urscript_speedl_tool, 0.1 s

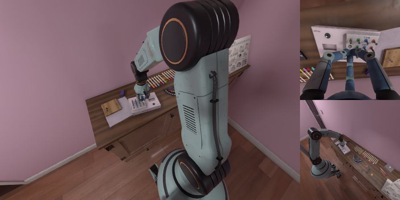R -51 543 442, 0 100 0, -99 0 12, 1, tips 0 -9 146, 7 4 146, -7 4 146. Base. Head -31 52. Camera 645, 0 78 62, 100 0 0

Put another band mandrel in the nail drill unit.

speedl(in_tool([0.000, 0.000, 0.023, 0.00, 0.00, 0.00]), a=5)
rq_move(255)
set_thumb([0.000, 0.000, 0.000])
set_index([0.000, 0.000, 0.000])
set_middle([0.000, 0.000, 0.000])
set_base([0.000, 0.000, 0.00])
set_head([0.00, 0.00])
